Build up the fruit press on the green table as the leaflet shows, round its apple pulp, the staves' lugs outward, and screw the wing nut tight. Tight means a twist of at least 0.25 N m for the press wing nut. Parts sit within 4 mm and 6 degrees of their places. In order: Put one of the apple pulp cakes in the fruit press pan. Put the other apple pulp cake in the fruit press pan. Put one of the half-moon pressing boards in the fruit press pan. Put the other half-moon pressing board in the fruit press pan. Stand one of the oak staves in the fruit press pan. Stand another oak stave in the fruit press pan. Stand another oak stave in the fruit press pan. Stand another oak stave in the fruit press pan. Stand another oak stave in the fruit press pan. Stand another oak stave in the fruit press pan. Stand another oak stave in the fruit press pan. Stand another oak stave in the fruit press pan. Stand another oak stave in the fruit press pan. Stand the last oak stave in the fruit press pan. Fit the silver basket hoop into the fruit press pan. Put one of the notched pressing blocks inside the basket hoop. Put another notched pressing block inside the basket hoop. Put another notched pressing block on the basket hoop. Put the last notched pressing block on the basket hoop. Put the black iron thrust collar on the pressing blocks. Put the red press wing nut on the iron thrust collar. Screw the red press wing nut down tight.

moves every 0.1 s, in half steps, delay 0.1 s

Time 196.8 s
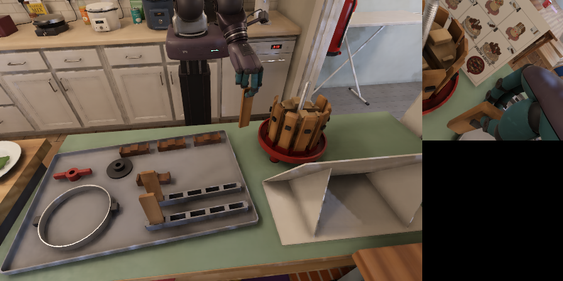C543 R527577396499600500544500410006t515535624i524558625m506557625r489543556l478542551e488455468

R606492579500484500500
R612496567500480500500
R605502540500480500500
R583508516500482500500
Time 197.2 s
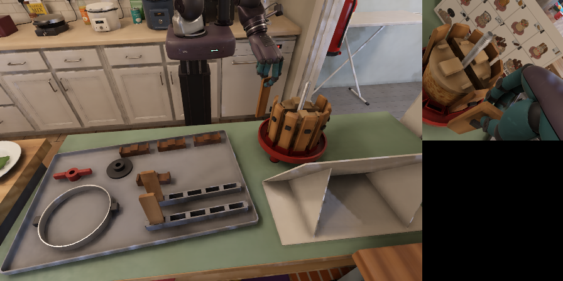C543 R543576408500600500551500414006t515535624i524558625m506557625r489543556l478542551e498455477

R550506504
R523504501
hold
hold
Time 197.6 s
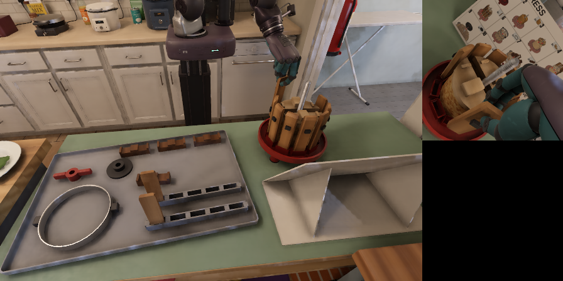C543 R554577410499600500558500418006t515535624i524558625m506557625r489543556l478542551e504456476

hold
R503504493498494497500
R506510488495492494500
R506520488497492492500
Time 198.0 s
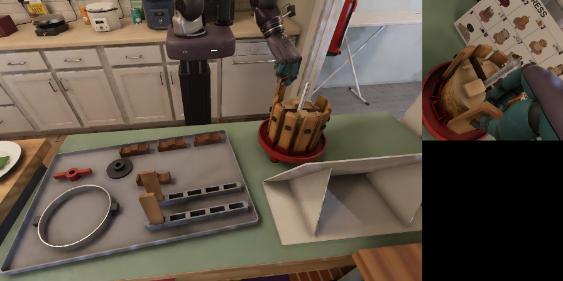C543 R555578409501600499559499419006t515535624i524558625m506557625r489543556l478542551e503457473

R503528493
R500534500
R498534501
R497524502
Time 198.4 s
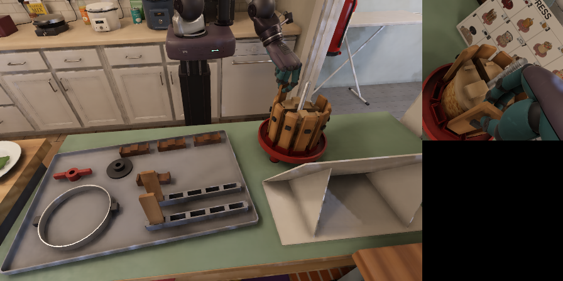C543 R556583408503600498561497421006t515535624i524558625m506557625r489543556l478542551e504459466

Rt501518494i498490496
hold
R497500502
hold
hold
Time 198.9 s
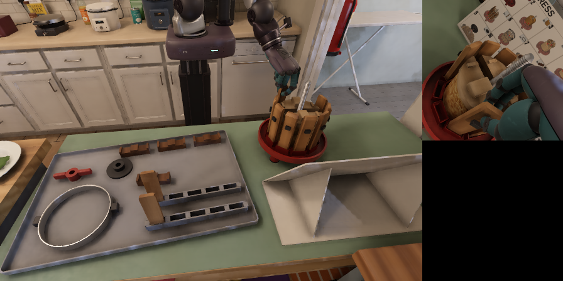C543 R556585408503600498561497421006t515535624i523557625m506557625r489543556l478542551e504459465

R498514501
R498526501
R498526501
hold
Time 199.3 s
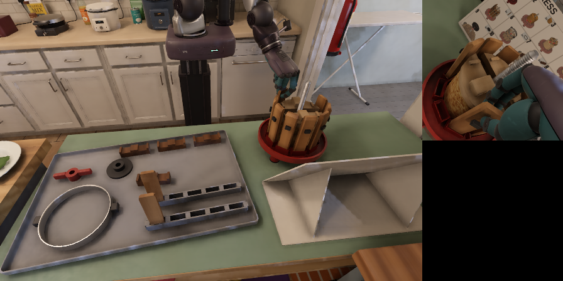C543 R556588408503600499561497421006t515535624i523557625m506557625r489543556l478542551e506461463

hold
R497500502
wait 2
Rt501509497i499495498m500495498
Rt499500500i500500501m500499500
Rt500498500i500502500m500502500
Rt500496500i500504500m500504500
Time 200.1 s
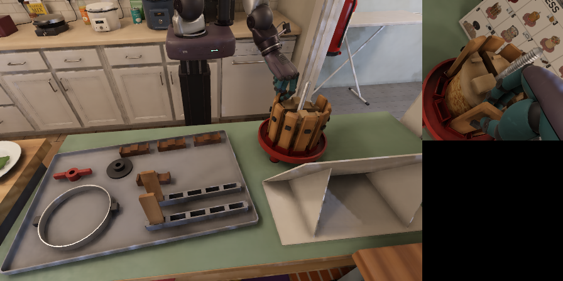C543 R556589408503600498561497421009t515534624i523558626m506557625r489543556l478542551e506461462

Rt500494500i500507500m500508500r500499502l500499501
Rt500495500i500506500r501497503l500500503
Rt500498500r500498506l500499504
Rr500499504l501497504
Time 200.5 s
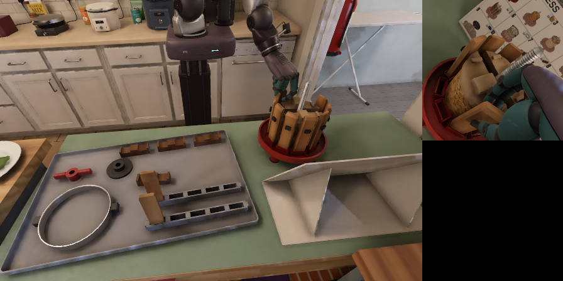C543 R556589408503600499561497421022t515528624i523565625m506565625r490540559l478541553e506461462

R497482502l501498505
R497450502r500500502
R490430497r500500502
R479426488498502501500r500500502l500500502
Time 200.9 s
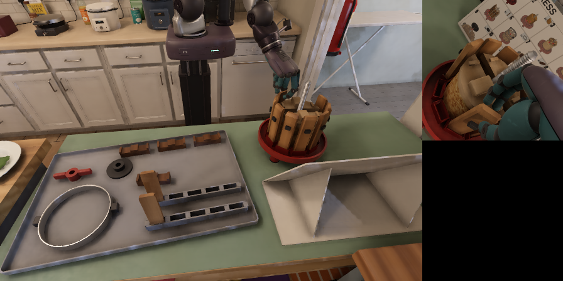C543 R556585408503600498561497421022t515528624i523565625m506566625r490540563l478539558e505460464

R454442467498506501500r500500502
R424464442501510502500r500500502
R397484422501514502500
R377496408501516502500l501500500
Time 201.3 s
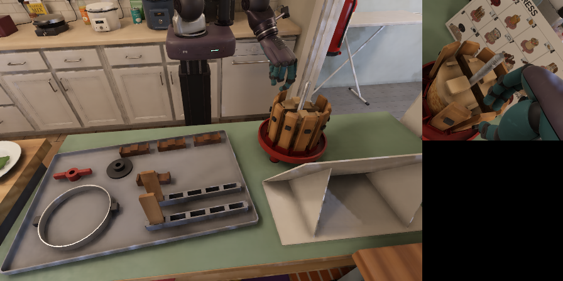C543 R548576402502600498558497419022t515528624i523565625m506566625r490540565l478539560e497456468

R370502401500518500500
R364508401500518500500
R362514397500518500500
R359516397501518502500
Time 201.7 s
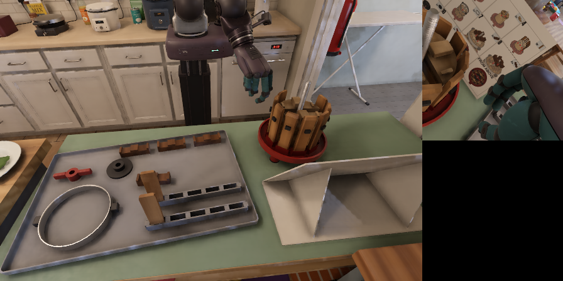C543 R524577384501600499549498413022t515528624i523565625m506566625r490540566l479539560e479458456

R359518397501520502500
R359518397500520500500
R359518397500520500500
R359518397500518500500
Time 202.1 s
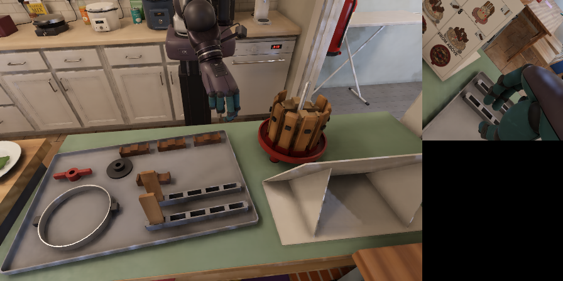C543 R504580369501600499540499409022t515528624i523565625m506566625r490540566l479539560e468462449

R359518397500518503500
R362518397500518503500e441550452
R362520397500518503500e448554451
R363522399500518500500
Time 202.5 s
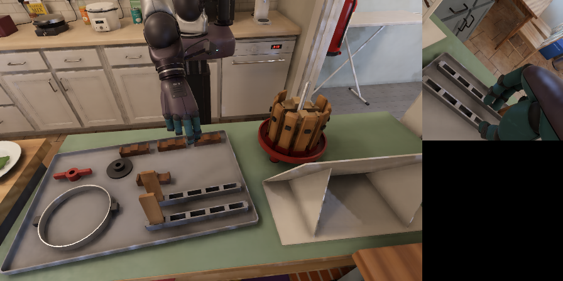C543 R482583352500600500531500405022t515528624i523565625m506566625r490540566l479539560e456470441

R373524406500518500500
R393528424500516500500
R424526446
R457518472498506501500
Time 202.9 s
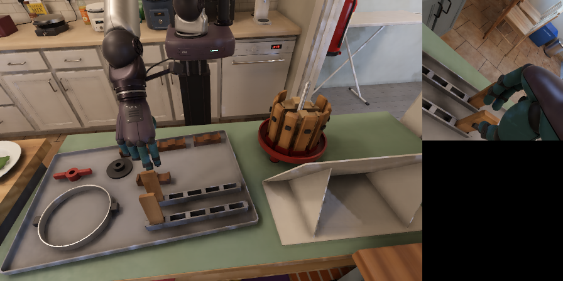C543 R462588337500600501522501402022t515528624i523565625m506566625r490540566l479539560e447480433

hold
hold
hold
hold
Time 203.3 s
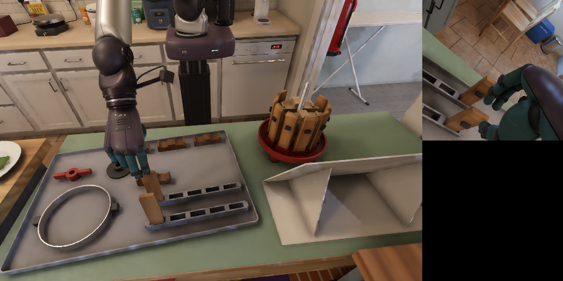C543 R458589335500600500520500402022t515528624i523565625m506566625r490540566l479539560e445483431

hold
hold
R502498503
R504498502
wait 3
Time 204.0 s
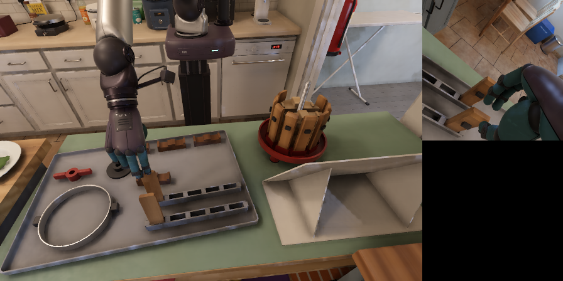C543 R458589335500600500520500402022t515528624i523565625m506566625r490540566l479539560e446483431

R500514503
R501530502
R501542502
R501542502
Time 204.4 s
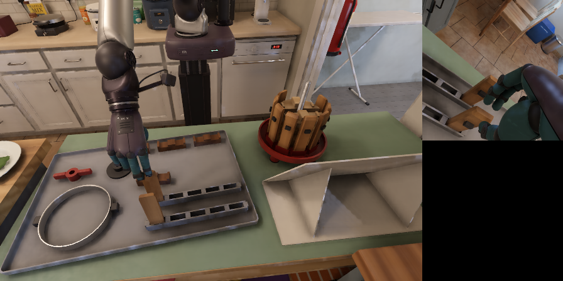C543 R459592335500600500520500402022t515528624i523565625m506566625r490540566l479539560e446484430

R501530502
hold
hold
R500500503
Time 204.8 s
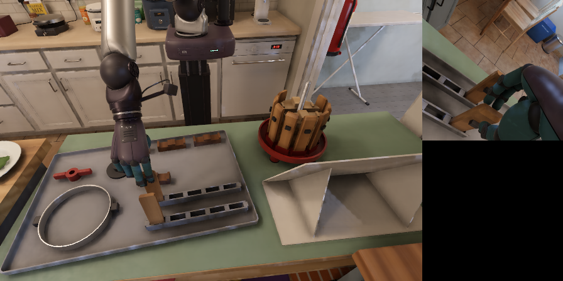C543 R459597335500600500520500402022t515528624i523565625m506566625r490540566l479539560e445487428

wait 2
Rt500505500i501496500m500495500
hold
Rt500505500i500495500m500495500
Rt500504500i500495500m500495500
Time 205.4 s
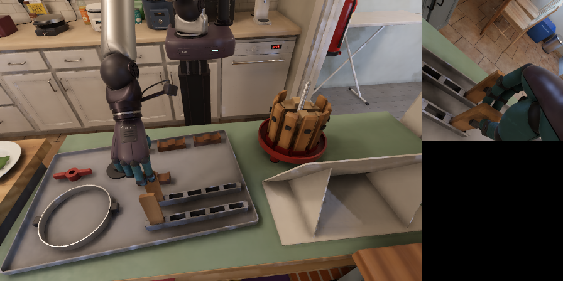C543 R459597335500600500520500402014t515532624i524562625m506561626r490540566l479539560e445487428

Rt500504500i500495500m500495500
Rt500501500i500495500m500494500
Rt501505498i499498499m500498498
Rt501513496i499496498m500496497r500500498l500500498
